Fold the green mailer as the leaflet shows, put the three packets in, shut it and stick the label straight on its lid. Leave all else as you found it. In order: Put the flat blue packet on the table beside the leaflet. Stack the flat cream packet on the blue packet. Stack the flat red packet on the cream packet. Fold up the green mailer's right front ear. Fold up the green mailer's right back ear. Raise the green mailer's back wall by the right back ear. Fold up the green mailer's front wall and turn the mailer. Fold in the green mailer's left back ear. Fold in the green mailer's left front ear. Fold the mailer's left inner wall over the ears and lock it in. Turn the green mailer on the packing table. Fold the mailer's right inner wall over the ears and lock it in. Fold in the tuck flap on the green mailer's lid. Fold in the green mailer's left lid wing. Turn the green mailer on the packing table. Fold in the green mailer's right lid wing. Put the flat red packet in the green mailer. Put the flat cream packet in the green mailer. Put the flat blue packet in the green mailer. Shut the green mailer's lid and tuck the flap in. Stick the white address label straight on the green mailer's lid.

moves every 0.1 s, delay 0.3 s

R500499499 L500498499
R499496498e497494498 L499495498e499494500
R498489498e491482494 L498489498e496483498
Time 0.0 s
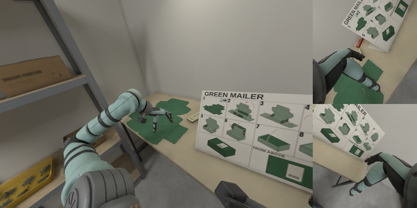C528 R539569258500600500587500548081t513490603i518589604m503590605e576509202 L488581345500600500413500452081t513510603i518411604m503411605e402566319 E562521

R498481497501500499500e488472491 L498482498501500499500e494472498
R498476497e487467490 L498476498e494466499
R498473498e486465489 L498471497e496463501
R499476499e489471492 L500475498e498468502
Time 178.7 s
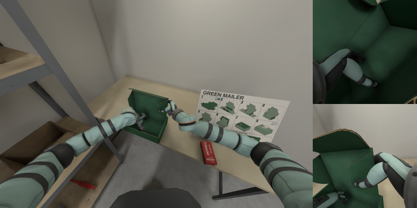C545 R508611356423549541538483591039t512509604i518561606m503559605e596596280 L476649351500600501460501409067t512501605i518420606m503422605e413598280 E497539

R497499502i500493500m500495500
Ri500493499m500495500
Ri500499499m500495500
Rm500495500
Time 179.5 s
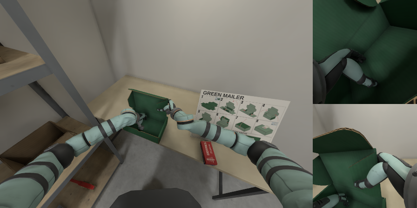C545 R506611357423549541538483591029t512508604i518551605m503548606e595596281 L477649351500600501460501409067t512501604i518420606m503422605e413598280 E497539

Rt504537487i499477488m501488493
Rt503527488i498479488m500489495
Ri497477488m500489496
Rt502528487i498476487m499488495
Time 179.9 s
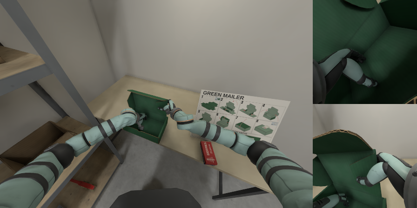C545 R506611357423549541538483591005t513525602i518542603m504542602e595596281 L477649351500600501460501409067t512501605i518420606m503422605e413598280 E497539

hold
Rt503530486m501489494
R499500500
hold
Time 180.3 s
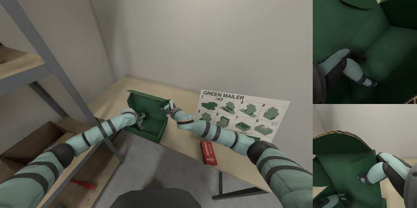C545 R506611357423549541538483591003t513525603i518541604m503540603e595596281 L477649351500600501460501409067t512501605i518420606m503422605e413598280 E497539

hold
R499500499t501520493i499486493m500493496
R500500499t500504499i500498499m500499499
R501500499t500499500i500501500m499501500
R502500498t500499500i500502500m498501500
R503500496t500498500i500502500m499502500e504497499
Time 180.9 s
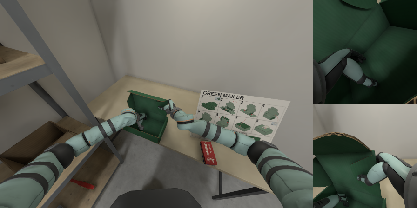C545 R506611357423549541538483591004t513524603i517540604m504539604e595596281 L477649351500600501460501409067t512501605i518420606m503422605e413598280 E497539

R504499496t500498499i500502499m500502499
R504499496t499495500i500511500m500510500
R504499495t499490500i500519499m500521500
R505499495t499484500i500527499m500526499
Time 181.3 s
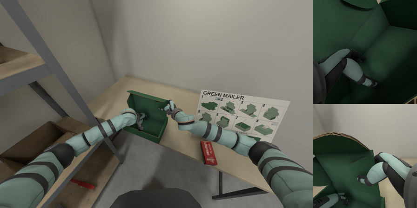C545 R507611356424549541538483591010t513521604i517544605m504543605e596595281 L477649351500600501460501409067t512501605i518420606m503422605e413598280 E497539

R505499495t500478499i500526499m500524499
R504499495t500478498i500516500m500516500
R505499495t501483498i500506501m500508501
R505499494t501492499
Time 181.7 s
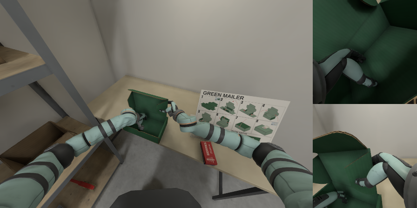C545 R509611354424549541538483591037t512511604i517561604m504560605e598595279 L477649351500600501460501409067t512501605i518420606m503422605e413598280 E497539

R505499493t500504502
R506500493t500509502
R508500493
R513499492
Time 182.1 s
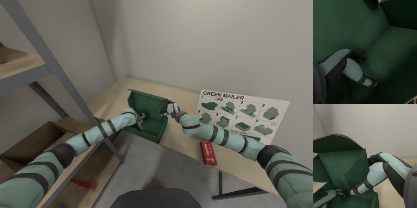C545 R512611352424549541538483591074t513489602i517576605m504576605e601595277 L477649351500600501460501409067t512501605i518420606m503422605e413598280 E497539

R520500490t500496500i500506500m500505500e519492487 L498504498
R528504480t500494499i500508500m500508500e526491478 L498492498t500501500i500499500m500497501
R533508469t500496500m500507500e529497463 L499477498t500498500i500502500m500503501
R535508464t500501500e526501452 L499461496t501494501i500503501m500503500
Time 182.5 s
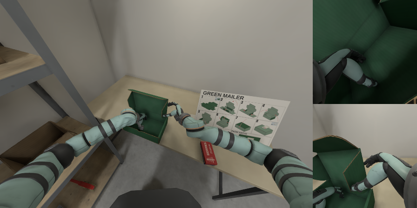C545 R516611348424549541538483591066t513498604i517576605m504576605e605595273 L477649351500600501460501409067t512501605i518420606m503422605e413598280 E497539

R534507463500499500500e524497451 L496453492t501478500i500514501m500509500
R529505470501495498500 L491453489t500498500i500503500m500502500
R522504480501490497500 L485458489501500499500t500491500i500505500m500504500
R515502488501486495500 L477470490507500497500t500509499i500495499m500498500
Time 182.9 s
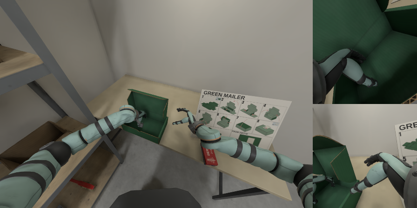C545 R530614335424550541538483591078t513493604i518584605m504583605e617592256 L476640349500600500460500408065t512499605i518421606m503422606e410595280 E497539

R511501491502484494500 L470484488512500494500i500497499
R510500491502483494500 L465492487514499493500
R511500490501483494500 L464497486515499493500
R511500490501483494500 L464499487516500493500
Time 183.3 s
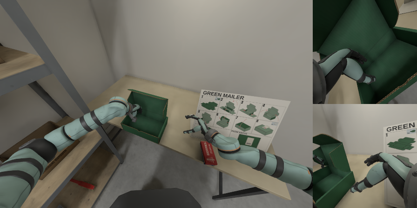C545 R541616326421553531524480595076t513495604i518584605m504584605e626583246 L470623346502600505460506409051t513490605i518427606m503426606e400589278 E497539

R511500491502483494500 L463499489516500494500
R510500491502483494500 L463499492516499494500
R510500491501483494500 L464498494516499493500
R510500491501483493500 L464496496516500493500
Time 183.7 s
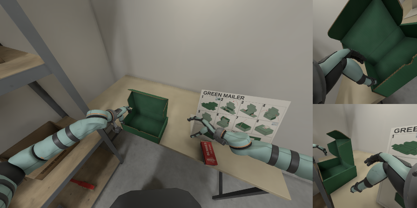C545 R546617321421560512497477597076t513495604i518584605m504584605e630572245 L455621341512595528462531413060t513497604i518425605m503424606e385592260 E497539

R510500491502482493500e501489505 L463496497516500494500
R510500491502482494500e500495504 L463496498516499494500
R511500490501483494500e499495506 L465496498515499494500
R511500490501483494500 L478497499509500496500
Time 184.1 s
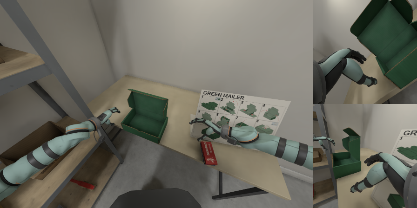C545 R551618317427568493469476592076t513495604i518584605m504584605e631564247 L439619340521584550467554422060t513497604i518424605m503424606e378593241 E497539

R510500491501483494500
R509501491501483494500
R509500490502483494500 L500500499
R510500490502483493500
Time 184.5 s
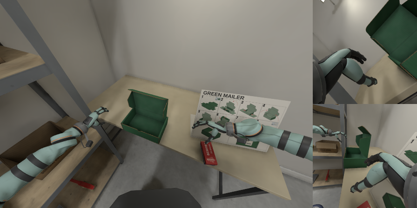C545 R556619313438575476443478579076t513495604i518584605m504584605e631562249 L426617340527571565472570434060t513497604i518424605m503424606e377595231 E497539

R510500489501483493500
R509500490501483494500
R509500490502483494500
R509500490502483493500
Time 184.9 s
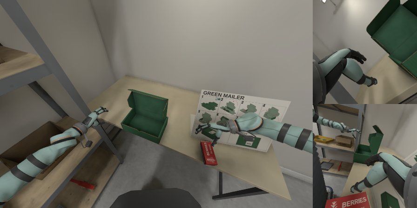C545 R561620308453581464423483561076t513495604i518584605m504584605e631559253 L426617340527571565473570435060t513497604i518424605m503424606e377595230 E497539

R509500490501483493500
R508502490501483494500
R507506491502483494500
R504514494501485495500
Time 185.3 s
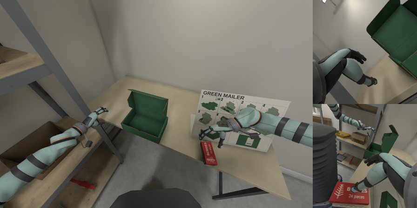C545 R566621304472585456408490538076t513495604i518584605m504584605e630558256 L426617340527571565473570435060t513497604i518424605m503424606e377595230 E497539

R501520496501488496500
R500513498501493497500
R500503499
hold
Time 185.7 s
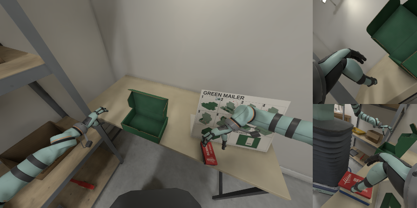C545 R569625300491588453401497514076t513495604i518584605m504584605e628559261 L426617340527571565473570435060t513497604i518424605m503424606e377595230 E497539

hold
hold
hold
L499498499
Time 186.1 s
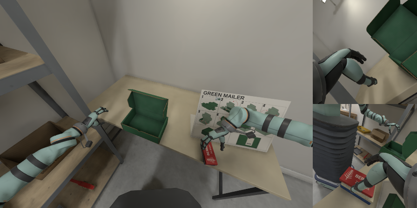C545 R570628300496588453400500508076t513495604i518584605m504584605e627561263 L426617340527571565473570435060t513497604i518424605m503424606e377595230 E497539

L498498499
hold
hold
hold
R500511499t500502500i500498500m500499500
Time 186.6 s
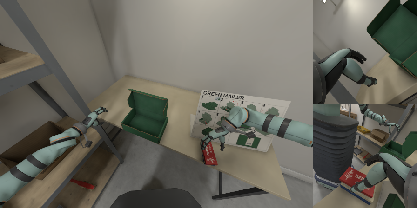C545 R570628300496588453400500508076t513495604i518584605m504584605e627561263 L426617340527571565473570435060t513497604i518424605m503424606e377595230 E497539

R500523499t500506501i500495501m500498500
R500527500t500503500i500497500m500497500
R500524500t500505500i500495500m500495500
R500514499i500496500m500495501
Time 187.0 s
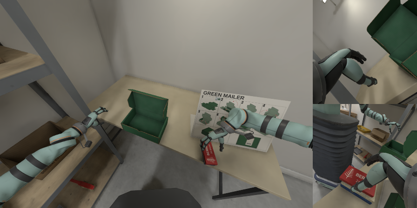C545 R570632300496588453400500508075t513496604i517583605m504583605e626563263 L426617340527571565473570435060t513497604i518424605m503424606e377595230 E497539

Rt500504500i500495500m500495500
Rt500504500i500495500m500495500
Rt500504500i500495500m500495500
R500499499t500504500i500495500m500495500
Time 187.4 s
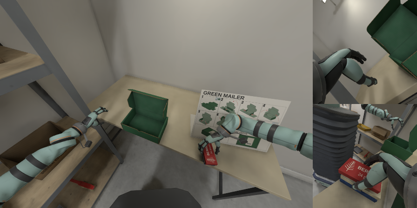C545 R570641300496588453400500508064t513501605i517577605m504578605e624569265 L426617340527571565473570435060t513497604i518424605m503424606e377595230 E497539

Rt500504500i500495500m500495500
Rt500504500i500495500m500495500
Rt500499500i501500500m500495500
Rt500502500i500499500m500499500
